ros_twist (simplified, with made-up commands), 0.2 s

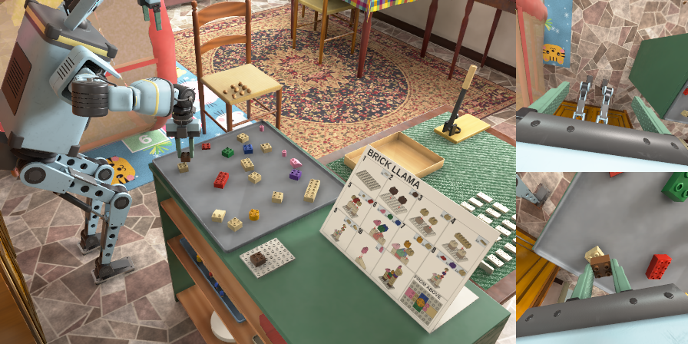R 274 -548 69, -10 -16 -98, 84 -55 0, 30. L 432 17 317, 0 0 -100, 0 -100 0, 110. Base. Camera -241 -1793 1036, 43 66 -62, 84 -55 0

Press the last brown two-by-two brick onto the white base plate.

right_twist: {linear: {x: 0.000, y: 0.000, z: 0.000}, angular: {x: 0.00, y: 0.00, z: 0.00}}
right_gripper: {position: 0.020}
left_twist: {linear: {x: 0.000, y: 0.000, z: 0.000}, angular: {x: 0.00, y: 0.00, z: 0.00}}
left_gripper: {position: 0.110}
cmd_vel: {linear: {x: -0.001, y: -0.017}, angular: {z: 0.00}}
